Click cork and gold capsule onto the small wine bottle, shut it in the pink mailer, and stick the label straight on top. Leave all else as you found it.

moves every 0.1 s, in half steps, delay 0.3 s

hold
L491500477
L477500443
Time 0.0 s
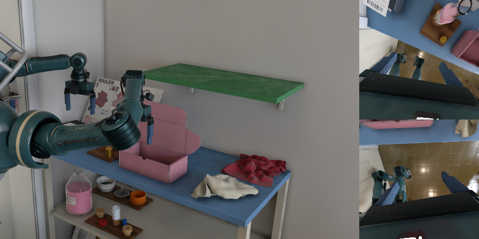C518 R463629580499600500593501464110e464592507 L398629658501600499593499465110e325587646

L477500443
L488500471
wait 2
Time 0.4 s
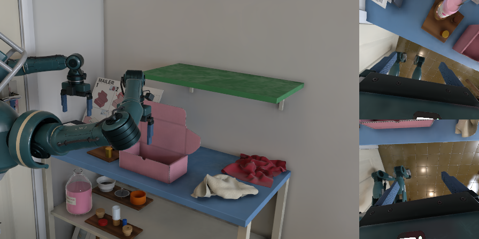C518 R464629579499600500593501464110e464592507 L395629648500600500593500464110e321586648

hold
R498496503 L496496507
R498488503e500488500 L496488507e497484501
R496476502e500476500 L494476506e496472500
R496464502e500466500 L494464506e496462500
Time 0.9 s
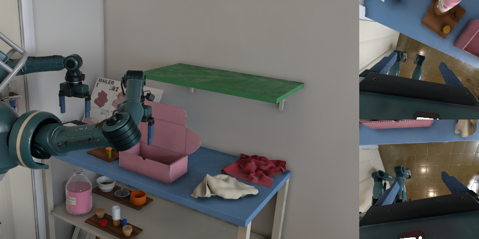C518 R464629580499600500593501464110e464592507 L395628648500600500593500464110e320585648

R494454501e500460500 L494454506e498458499
R497446501e499454502 L494446506e498454499
R497452501e499458502 L495452504e497458501
R497458501e500460500 L495458504e497458501
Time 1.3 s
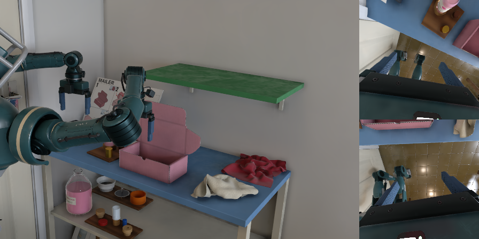C518 R464623580499600500593501464110e464585507 L395623648500600499593500464110e320578647

R496460502e500462500 L495460504e497460501
R496460502e500462500 L496460507e497460501
R497460501e500462500 L495460504e499460502
R497458501e500460500 L495458504e497458501
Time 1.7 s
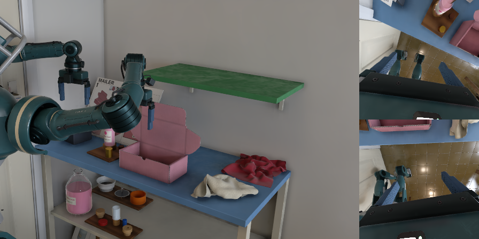C518 R464613580499600500593501464110e463576507 L395613648500600499593500464110e320569647

R496458502e500460500 L495458504e500458500
R496462502e500462500 L495462504e499462502
R497460501e500462500 L497460505e499460502
R497456501e500458500 L497456505e498456499
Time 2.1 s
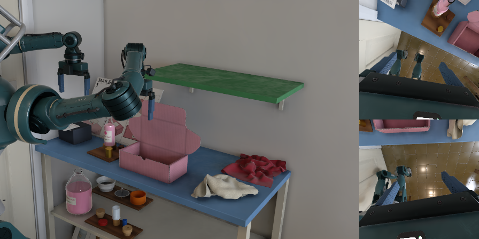C518 R464603580499600500593501464110e463568507 L395603648500600499593500464110e320560647

R496456502e500458500 L495456504e498456499
R496460502e500460500 L495460504e499460502
R499458502e500458500 L495458504e499458502
R498456503e500458500 L495458504e499458502
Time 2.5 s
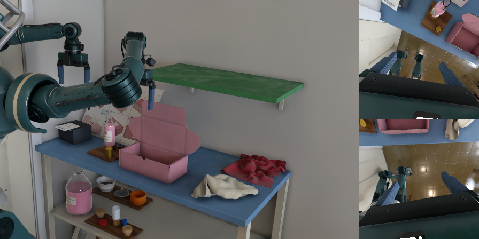C518 R464594580499600500593501464110e463559507 L395594648500600499593500464110e320551647

R496456502e500458500 L495456504e500456500
R494460501e500460500 L495462504e499458502
R497470501e499464497 L495472504e498462503
R496482502e499476497 L495482504e498476503
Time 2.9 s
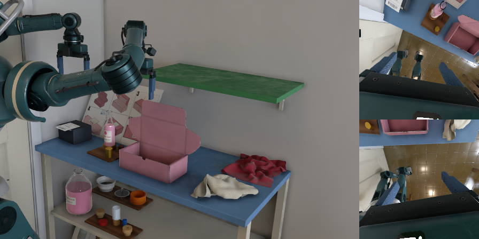C518 R464586580499600500593501464110e464550507 L395586648500600499593499464110e320542647

hold
hold
hold
B500499500
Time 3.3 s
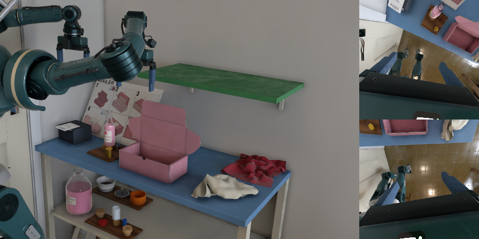C518 R464581579499600500593501464110e464544507 L395581648500600499593500464110e320537648

B501496499
B502492497
R501498503 B502488496
B502484495
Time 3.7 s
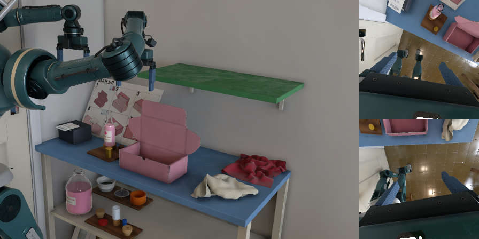C518 R464581579499600500593501464110e464544507 L396581648500600500593500464110e321537648

B503480493
B504477492
B505474492
B505471491
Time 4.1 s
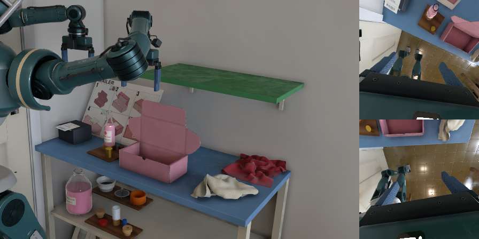C518 R471581576499600500593501463110e470544504 L403581646501600499593499463110e328537647

B505468490
B506467490
B506465489
B506464488
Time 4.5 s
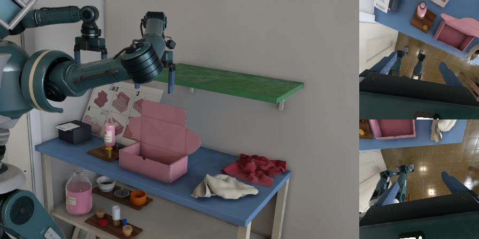C518 R486581569499600500592501460110e481544498 L420581641501600499592499460110e343537644

B506462488
B507462488
B507462488
B507461488
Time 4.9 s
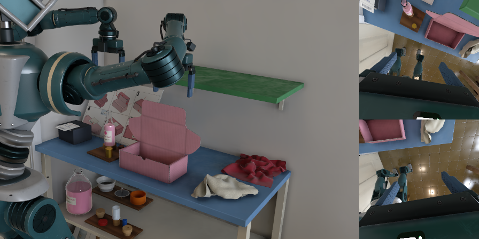C518 R500581562499600500590501457110e495544489 L437581636500600499590499457110e362537641

B506462488
B506463488
B506463488
B506465489
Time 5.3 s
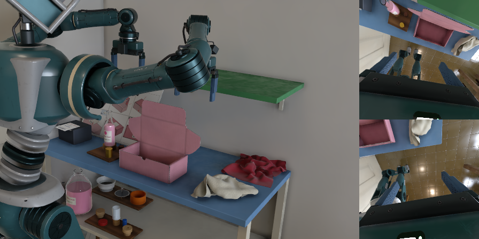C518 R517581553499600500589501454110e509544480 L457581629500600499589499454110e382537637

B506468490
B505470491
B505472491
B504475492
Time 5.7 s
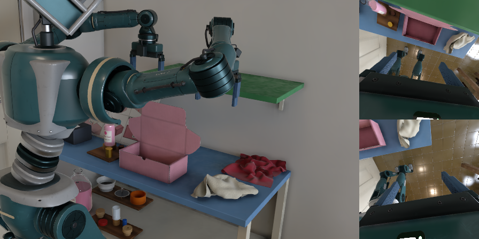C518 R532581544499600500587501451110e522544472 L474581622500600499587499451110e400537632

B504478493
B503482494
B503486496
B502489497
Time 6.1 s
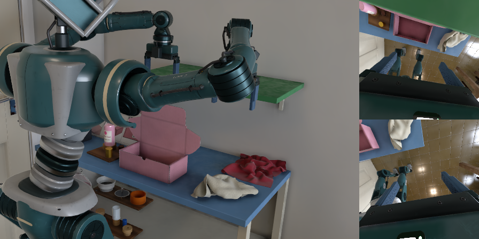C518 R544581536499600500586501449110e531544465 L488581616500600499586499449110e413537628

B501493498
hold
hold
hold
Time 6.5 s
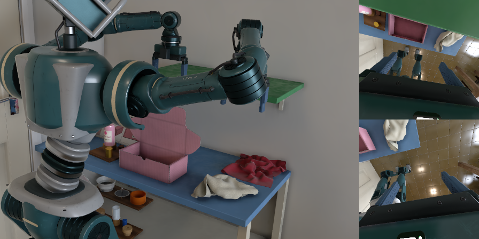C518 R548581534499600500585501448110e535544462 L493581614500600499585499448110e419537626

hold
hold
hold
hold
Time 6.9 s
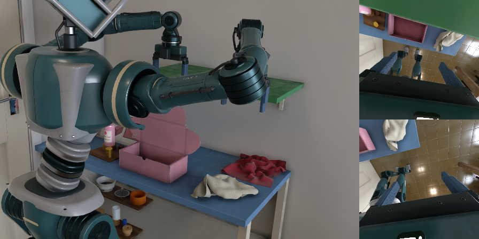C518 R548581534499600500585501448110e535544462 L492581614500600499585499448110e419537626

E505500
E526500
E558499
E591499
E615499
E624499
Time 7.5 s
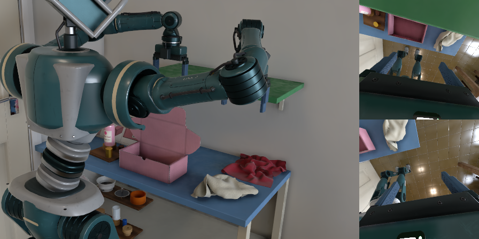C518 R548581534499600500585501448110e535544462 L493581614500600499585499448110e419537626

E615499
E590499
E554499
hold
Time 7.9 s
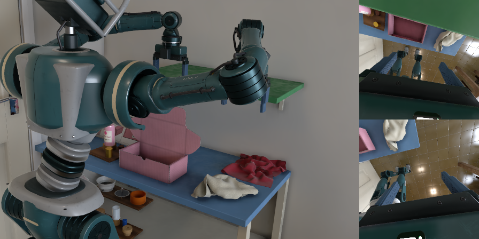C518 R548581534499600500585501448110e535544462 L493581614500600499585499448110e419537626

hold
hold
hold
hold
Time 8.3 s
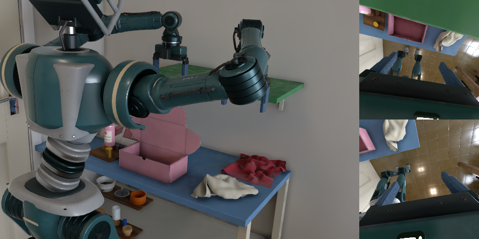C518 R548581534499600500585501448110e535544462 L493581614500600499585499448110e419537626

hold
R504532531510522519460 L528490449480492489460
R507564562519546540460 L555478399460484478460
R510578574521554545460 L558470380449486478460
R509574577519554546460 L545462377442490481460e515526500
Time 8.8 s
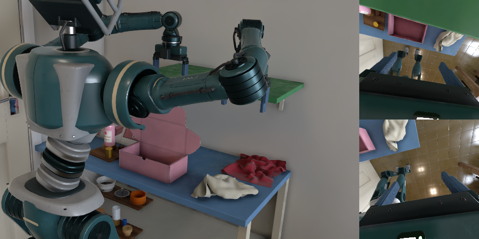C518 R548585538490599506578512439105e536546463 L496579607506599489587489452105e420538626

R503564573518552542460 L527454380439494485460
R504560572517550541460 L514448383436500488465
R506560576516552543460 L496442393435506491500
R506562582517556549464 L477436405434514493500
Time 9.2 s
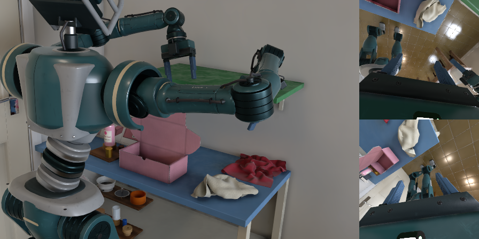C518 R549600554464589528540541418069e542559468 L505570581520585451587461469069e424544626

R507556578516556548500 L451432421433522491500e494570522
R508550570515554546500 L430428436434530489500e486578523
R509546563514554544500 L416434460441532484500e486594519
R512548560515556546500 L408444483448534479500e487610510
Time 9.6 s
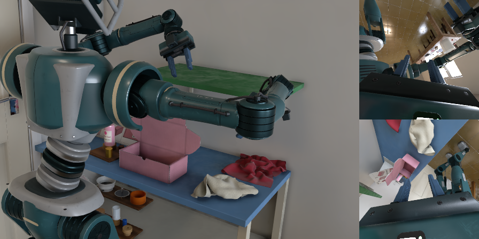C518 R550612568453572550494555416037e545570472 L500558563518556419582446481047e424556630

R516548552512558549500 L398458504455534471500e485622500
R518546542510560550500 L388470523461532464500e472618496
R516546532508558549500 L386486538469526457500e455602502
R516540523504556546500 L391500544477518451500e445580504
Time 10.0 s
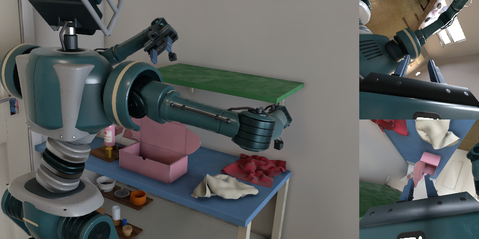C518 R553622581457550575444550434028e545577473 L481546559502519402567427487047e421578632

R519538518502556547500 L398518547487510449500
R519538514501558549500 L406532549497500447500
R518534507502556551500 L418550548507490449500
R517530504500556552500 L425566545516482450500
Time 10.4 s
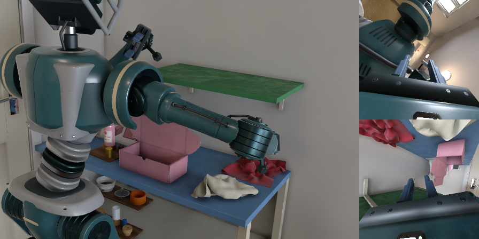C518 R557633587481535592406519474028e544582472 L455547569493504400532405495047e409597633

R515528500498556553500 L437584540527474456500
R513526499497556554500 L448598535535468465500
R509522501497552554500 L465608530541464478500
R507520501497552555500 L480614526541460489500
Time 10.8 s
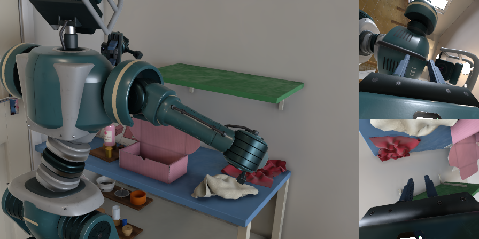C518 R560639587505533594402485510028e540590469 L441559578510515402503401486047e388609633

R504516505497548555500 L496612528538460501500
R499514509496546558500 L508612534533458510500
R496512517494542559500 L518610547526454515500
R492510523494542563500 L527610558522452517500e434506467
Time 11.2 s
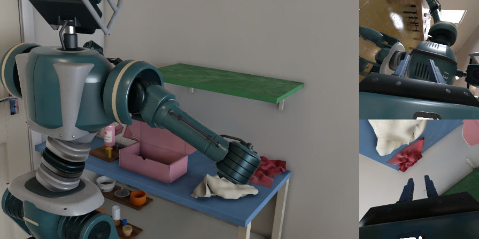C518 R561643587525542587427449545028e537596469 L437583584539540417503409458047e362614627

R490508528492538564500 L532606571520452517500e455506471
R488508533491534565500e508530551 L534600579519452518500e469506478
R487506536491528565500e509530557 L529594588519454518500
R484508539491522565500e508528560 L520590594521456519500
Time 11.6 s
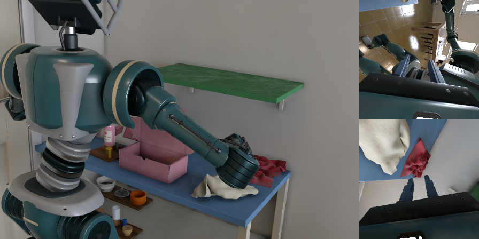C518 R559646593526561575480428566028e539602476 L443609598559560446534421449047e347616620

R483510542487516566500e505528569 L508584596526460521500
R478512546487510571500 L497578601529462522500
R471510545486504569500 L491568606529466522500
R466502543486500569500 L487566612531468526500
